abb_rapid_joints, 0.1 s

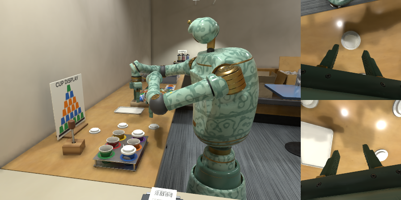R joints 77 54 -62 111 126 -129 85, 472 -270 132, 1 0 -100, -24 97 0, 55. L joints 77 -6 -79 94 115 -132 106, 370 -104 87, 0 0 -100, 61 79 0, 55. Torso joints 273. Base. Camera 459 1087 518, -5 -96 -28, -100 6 -1
T_ROB_R: MoveAbsJ [76.7,53.8,-62.0,111.3,125.9,-128.6,85.1], vmax, fine, tool0;
T_ROB_R: g_MoveTo 54.8;
T_ROB_L: MoveAbsJ [76.6,-6.2,-78.6,94.3,114.9,-131.9,105.8], vmax, fine, tool0;
T_ROB_L: g_MoveTo 55.5;
Set_torso [272.6];
Set_base [0.0,0.0,0.0];

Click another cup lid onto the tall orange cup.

T_ROB_L: MoveAbsJ [75.5,-6.2,-78.7,93.9,113.4,-131.5,104.9], vmax, fine, tool0;
Set_base [0.0,0.2,0.0];
